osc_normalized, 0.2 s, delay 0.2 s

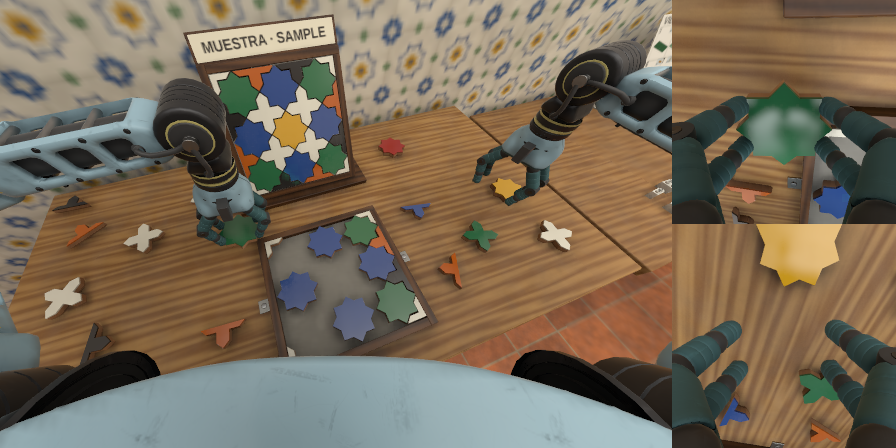R 461 -360 68, -1 1 -100, -80 -60 0, 62, tips 19 -40 131, 19 39 131, -19 39 131, -19 -39 131. L 349 187 67, -3 12 -99, 32 -94 -12, 50, tips 19 33 131, 19 -33 131, -19 -33 131, -19 33 131. Base. Head 0 57. Camera 123 -1 437, 54 0 -84, 0 -100 0

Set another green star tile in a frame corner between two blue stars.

[0.038, -0.090, -0.078, 0.004, -0.003, -0.148, -0.12, 0.000, 0.000, 0.000, 0.000, 0.000, 0.000, 0.000, 0.000, 0.000, 0.000, 0.000, 0.000, -0.045, -0.138, -0.022, 0.014, 0.005, -0.003, 0.37, 0.000, 0.000, 0.000, 0.000, 0.000, 0.000, 0.000, 0.000, 0.000, 0.000, 0.000, 0.000, 0.000, 0.000, 0.000, 0.000, 0.000]
